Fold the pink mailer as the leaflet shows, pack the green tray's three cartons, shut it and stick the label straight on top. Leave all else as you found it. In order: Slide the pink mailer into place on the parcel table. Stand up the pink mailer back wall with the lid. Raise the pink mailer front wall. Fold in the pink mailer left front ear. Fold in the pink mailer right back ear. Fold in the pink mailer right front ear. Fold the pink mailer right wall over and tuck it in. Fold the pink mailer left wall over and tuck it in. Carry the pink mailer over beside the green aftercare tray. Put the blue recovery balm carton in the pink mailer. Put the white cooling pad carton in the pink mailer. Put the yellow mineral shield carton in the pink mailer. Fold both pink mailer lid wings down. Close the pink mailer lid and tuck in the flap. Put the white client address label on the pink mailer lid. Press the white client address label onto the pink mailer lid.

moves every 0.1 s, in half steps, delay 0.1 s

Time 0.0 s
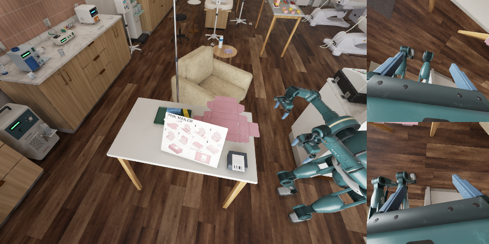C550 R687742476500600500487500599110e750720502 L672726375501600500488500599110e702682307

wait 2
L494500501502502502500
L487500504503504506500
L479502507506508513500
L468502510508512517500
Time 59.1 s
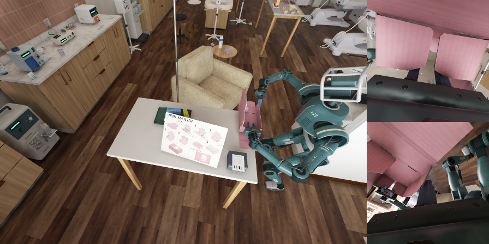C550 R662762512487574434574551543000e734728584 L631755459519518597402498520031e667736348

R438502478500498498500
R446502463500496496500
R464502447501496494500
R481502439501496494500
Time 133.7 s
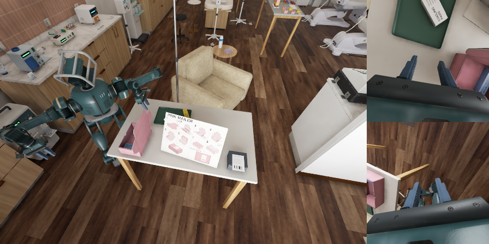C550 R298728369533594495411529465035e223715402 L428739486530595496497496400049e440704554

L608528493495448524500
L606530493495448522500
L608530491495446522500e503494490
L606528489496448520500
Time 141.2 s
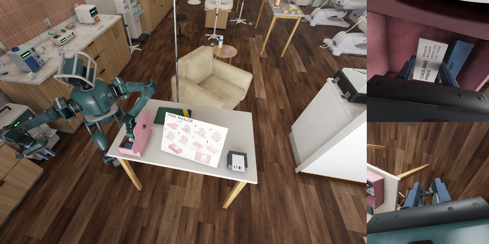C550 R298728369533594495411529465035e224715402 L409765426500600500480500402054e437694494

L500530500
L500514500
hold
hold
L500500500
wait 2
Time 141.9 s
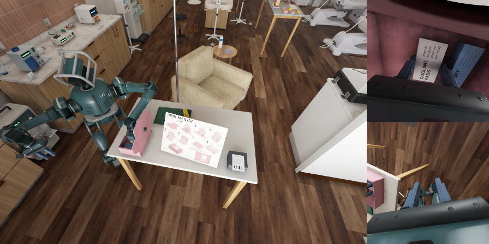C550 R298728369533594495411529465035e223714402 L409771426501600500480500402054e438697493

hold
L500500500500500500510
hold
hold
hold
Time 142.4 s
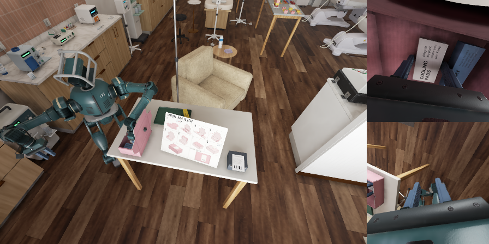C550 R298728369533594495411529465035e223714402 L409771426501600500480500402064e438697493

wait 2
L500482500
L500440500
L500406504
L498402514
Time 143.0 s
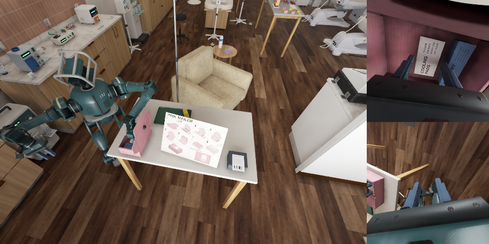C550 R298728369533594495411529465035e223714402 L409762426500600500480500402064e438695494

L498418534
L495446570e510474564
L496466600e517484589
L496476612e520498601
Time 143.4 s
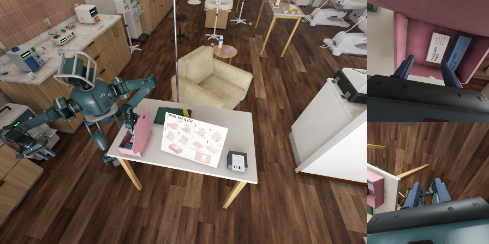C550 R298728369533594495411529465035e223714402 L409746437501600500480500402064e438688503

L494480614e515508603
L494482612502500502500e511516602
L496480614e505524603
L498480615502498500500
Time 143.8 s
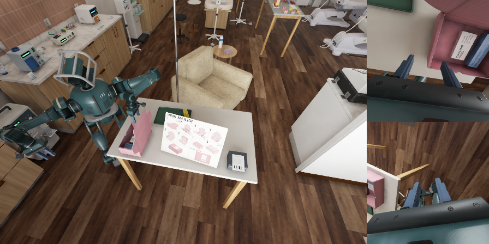C550 R298728369533594495411529465035e223714402 L408741462500600499480499402064e442689526

L509484606502490500500
L537492591502476500500
L562500568502462500500
L580506538502452500500
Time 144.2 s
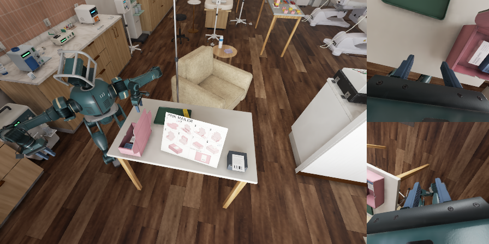C550 R298728369533594495411529465035e223714402 L413738483500600499492499400064e441699549

L589510517502448500500
L592514509502446500500
L592514507500446500500
L594514506500446500500
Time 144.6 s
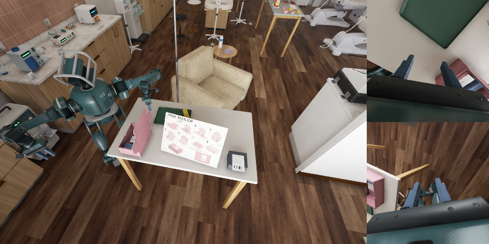C550 R298728369533594495411529465035e223714402 L432740487500600500531500405064e440709558

L592514507502446500500
L592514507502446498500
L594514508500446498500
L594514508500446498500
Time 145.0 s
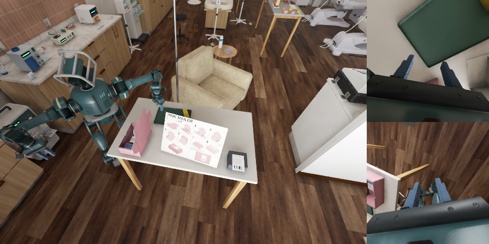C550 R298728369533594495411529465035e223714402 L452743489499600500566501425064e439712559

L592514507500446498500e503488488
L594512506500446498500
L592510505500446498500
L592514507500446498500
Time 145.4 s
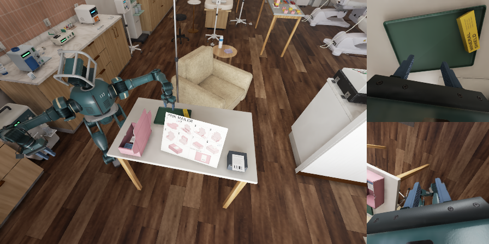C550 R298728369533594495411529465035e223714402 L471746490499600500590501457064e440710557

L592514507500448498500
L594514508500446498500
L592514505500446498500
L592512505500448498500
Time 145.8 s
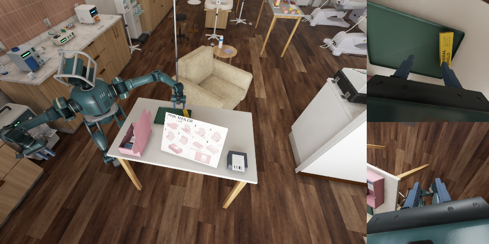C550 R298728369533594495411529465035e223714402 L491749492499600500600501496064e443707549

L578510506500456498500e509480445
L544506503500476498500
L514502500500492498500
hold
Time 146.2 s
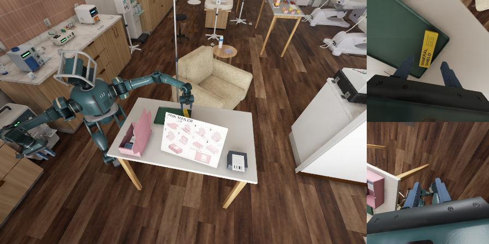C550 R298728369533594495411529465035e223714402 L504750493500600500598500521064e445703539

L500500500
L500504502500500500485
L500518504
L499530506
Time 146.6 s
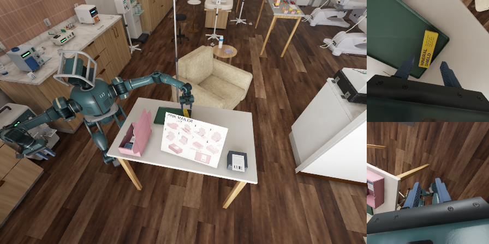C550 R298728369533594495411529465035e223714402 L504751493500600500598500522057e445703539

L499532508
L499534506
L500540504
L500544500
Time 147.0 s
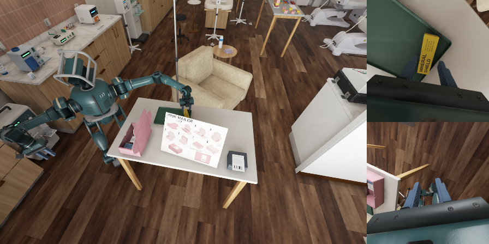C550 R298728369533594495411529465035e223714402 L504759494500600500598500522049e445706541

L500546500
L500540500
hold
L500504500
